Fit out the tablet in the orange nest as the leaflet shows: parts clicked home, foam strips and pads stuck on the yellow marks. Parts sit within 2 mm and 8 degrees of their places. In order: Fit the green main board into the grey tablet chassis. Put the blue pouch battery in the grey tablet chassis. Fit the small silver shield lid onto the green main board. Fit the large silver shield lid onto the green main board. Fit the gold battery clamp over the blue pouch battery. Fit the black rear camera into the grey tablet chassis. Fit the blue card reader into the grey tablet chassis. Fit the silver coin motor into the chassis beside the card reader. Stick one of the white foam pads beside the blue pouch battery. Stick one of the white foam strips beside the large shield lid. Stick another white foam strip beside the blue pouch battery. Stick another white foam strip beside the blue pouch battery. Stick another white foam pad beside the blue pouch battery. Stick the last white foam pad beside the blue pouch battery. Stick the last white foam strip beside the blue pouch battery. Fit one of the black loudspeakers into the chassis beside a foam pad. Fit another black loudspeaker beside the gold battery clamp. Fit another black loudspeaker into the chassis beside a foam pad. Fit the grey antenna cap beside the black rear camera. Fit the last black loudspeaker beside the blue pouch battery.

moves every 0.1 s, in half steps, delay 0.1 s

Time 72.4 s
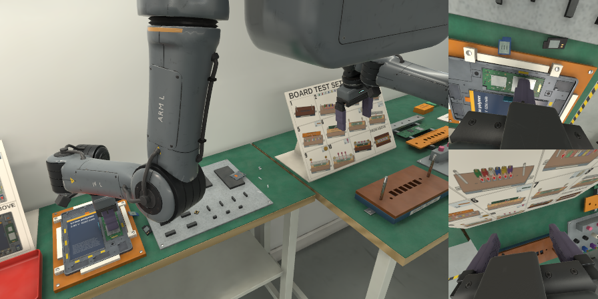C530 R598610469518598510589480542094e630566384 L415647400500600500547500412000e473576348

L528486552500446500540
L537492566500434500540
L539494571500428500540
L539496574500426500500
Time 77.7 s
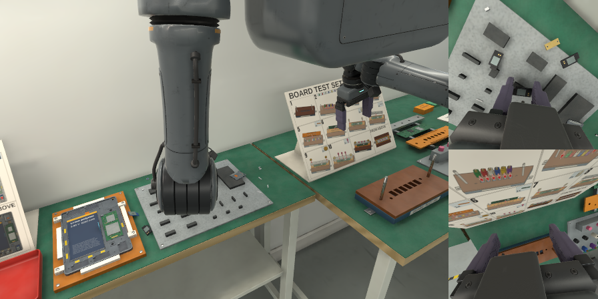C530 R598610469518598510589480542094e629566384 L462644441486598511562500578036e480577347

L520530468
L508524488
L503512497500500500510
L500504500500500500509
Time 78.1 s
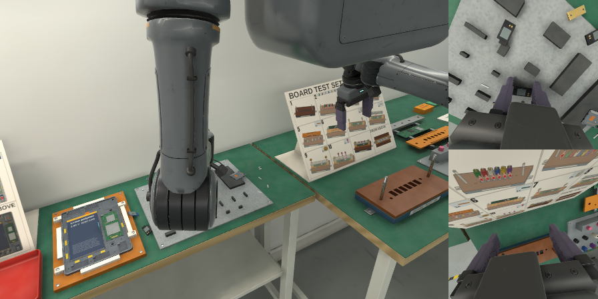C530 R598610469518598510589480542094e630566384 L467650433486598511562500578036e480576339

hold
hold
hold
hold
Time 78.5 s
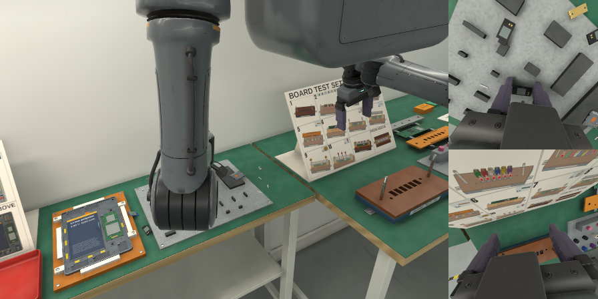C530 R598610469518598510589480542094e630566384 L467650433486598511562500578045e480576339

hold
hold
L500490500
L500480503500502500477
L493476514499516498500
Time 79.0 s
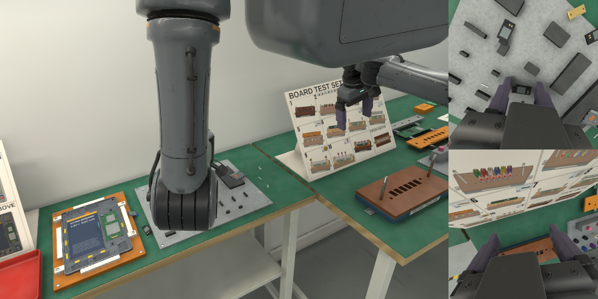C530 R598610469518598510589480542094e630566384 L467649433486598511562500578045e480576339

L485476531496534495500
L474482553492554494500
L467492570489568493500
L461496578489572493500
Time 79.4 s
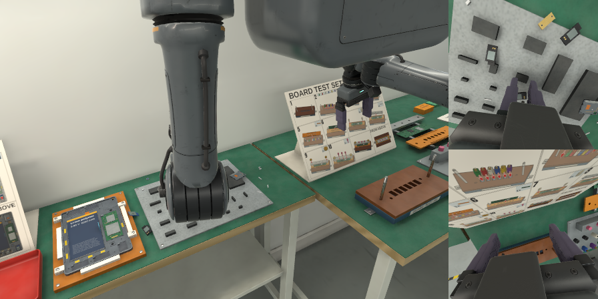C530 R598610469518598510589479542094e630566384 L463644441493599510584500555022e484577345

L461498578488572495500
L461500575487572498500
L461498572489568499500
L468498558493544501500
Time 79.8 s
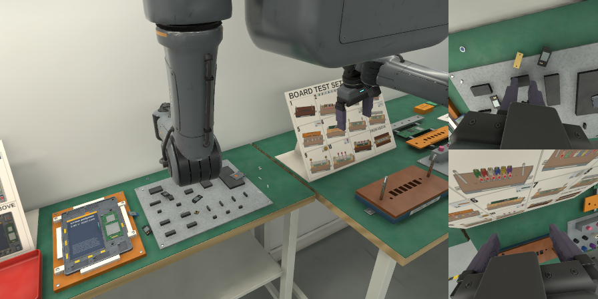C530 R598610469518598510589479542094e630566384 L455644458500600502600500503022e480576369

L478498539497516500500
L490500516
hold
hold
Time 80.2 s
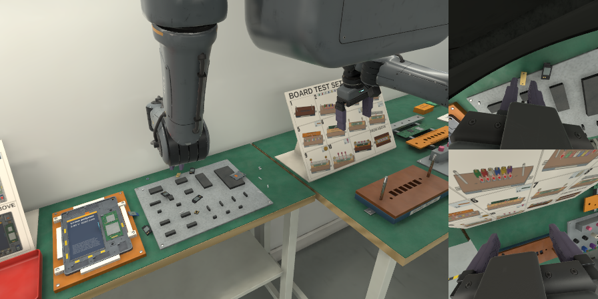C530 R598610469518598510589479542094e630566384 L450644466500600500599500489022e474573382

hold
hold
L500516503500492500500
L501530507500486500500
L500528506500490500500
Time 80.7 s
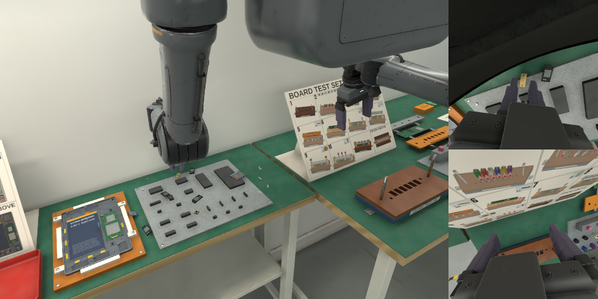C530 R598610469518598510589480542094e630566384 L451647466500600500600500493022e474573382

L500520503
L500516500
L502514499
L500508500
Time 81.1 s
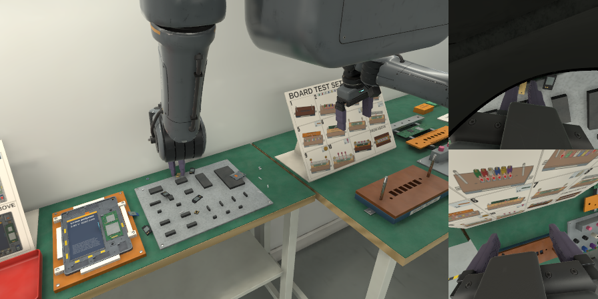C530 R598610469518598510589480542094e630566384 L451651466500600500600500496022e473572383

hold
hold
L500502500
L500500500501500502487
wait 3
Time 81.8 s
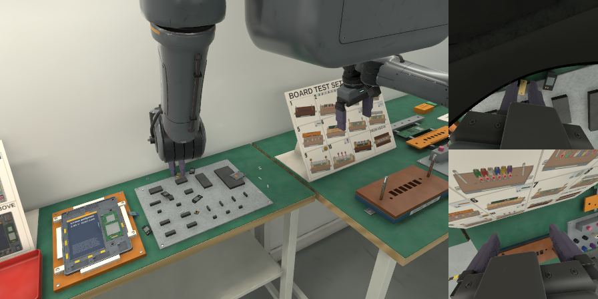C530 R598610469518598510589480542094e630566384 L451651467500600500600500496018e473572383

L500498500
L500492500
L500482500
L500472500
